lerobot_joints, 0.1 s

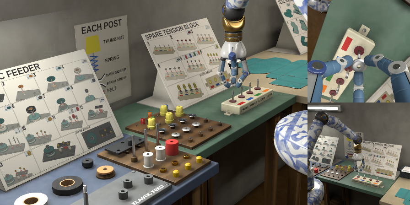R joints 11 35 -30 101 22 50 -36, 448 -261 101, -1 0 -100, 97 -26 -1, 23, tips 0 -20 146, 17 9 147, -17 9 147. Torso joints 520. Base. Camera -34 1266 582, 44 -84 -32, -89 -45 -4
{"j1.pos": 11.2, "j2.pos": 35.2, "j3.pos": -29.9, "j4.pos": 101.4, "j5.pos": 21.8, "j6.pos": 49.7, "j7.pos": -36.2, "grip.pos": 16, "thumb_x.pos": 0.0, "thumb_y.pos": -19.8, "thumb_z.pos": 146.0, "index_x.pos": 16.7, "index_y.pos": 9.2, "index_z.pos": 146.9, "middle_x.pos": -16.8, "middle_y.pos": 9.1, "middle_z.pos": 146.5, "t1.pos": 520.2, "forward.pos": 0.0, "left.pos": 0.0, "turn_left.pos": 0.0}

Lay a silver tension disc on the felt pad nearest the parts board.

{"j1.pos": 11.5, "j2.pos": 36.1, "j3.pos": -29.4, "j4.pos": 101.8, "j5.pos": 22.3, "j6.pos": 48.5, "j7.pos": -36.5, "grip.pos": 5, "thumb_x.pos": 0.0, "thumb_y.pos": -15.7, "thumb_z.pos": 144.4, "index_x.pos": 10.3, "index_y.pos": 5.8, "index_z.pos": 143.9, "middle_x.pos": -10.3, "middle_y.pos": 6.7, "middle_z.pos": 143.7, "t1.pos": 520.2, "forward.pos": 0.2, "left.pos": -0.1, "turn_left.pos": 0.0}
